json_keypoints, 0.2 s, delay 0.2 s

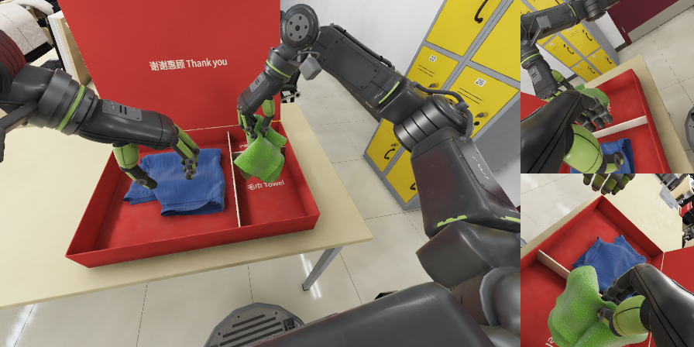R 485 -133 213, -1 -13 -99, 6 99 -13, 2, tips 17 42 123, 20 60 127, 3 58 127, -13 49 122, -28 51 109. L 350 65 263, 0 -1 -100, -16 99 -1, 44, tips 14 -17 124, 21 -76 125, 4 -77 125, -13 -77 121, -28 -79 110. Base. Head -16 49. Camera 98 -22 521, 63 -18 -75, -28 -96 0
{"right": {"points": [486.5, -116.8, 331.6, 484.5, -143.5, 214.1, 485.8, -122.0, 211.2], "thumb": [16.6, 42.4, 123.3], "index": [19.8, 60.3, 126.8], "middle": [3.0, 57.9, 126.7], "ring": [-12.5, 49.5, 121.7], "little": [-27.8, 51.1, 108.7]}, "left": {"points": [350.4, 66.7, 383.2, 345.2, 96.8, 262.8, 355.4, 33.2, 263.7], "thumb": [14.5, -17.3, 124.4], "index": [21.3, -76.4, 125.1], "middle": [3.7, -76.8, 125.5], "ring": [-12.9, -76.9, 121.5], "little": [-27.6, -79.0, 109.7]}, "base": [0.0, 0.0, 0.000], "head": [-0.279, 0.849]}

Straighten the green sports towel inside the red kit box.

{"right": {"points": [486.5, -117.0, 331.5, 484.5, -142.8, 213.9, 485.7, -123.0, 211.3], "thumb": [20.6, 75.3, 105.2], "index": [19.9, 34.8, 116.2], "middle": [4.6, 44.6, 120.1], "ring": [-12.4, 48.8, 121.3], "little": [-27.9, 51.0, 108.7]}, "left": {"points": [349.9, 68.0, 383.3, 344.6, 98.2, 262.8, 354.9, 34.5, 263.7], "thumb": [14.7, -17.6, 124.4], "index": [21.3, -76.5, 125.1], "middle": [3.8, -76.4, 125.4], "ring": [-12.9, -76.2, 121.5], "little": [-27.6, -78.3, 109.6]}, "base": [0.0, 0.2, 0.000]}
